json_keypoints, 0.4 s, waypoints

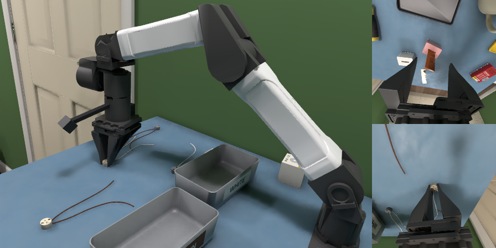R 528 -209 13, 0 1 -100, 99 16 1, 16. L 396 297 127, 4 0 -100, 1 100 0, 75. Camera 94 175 356, 48 -78 -40, -84 -54 7
{"right": {"points": [527.9, -210.4, 132.8, 510.6, -211.5, 12.7, 546.1, -205.9, 12.9]}, "left": {"points": [390.8, 297.0, 246.9, 396.7, 344.1, 126.9, 395.4, 249.1, 127.1]}}

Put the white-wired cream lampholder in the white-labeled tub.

{"right": {"points": [441.9, -240.0, 269.8, 438.5, -238.6, 148.7, 471.7, -236.7, 152.4]}}
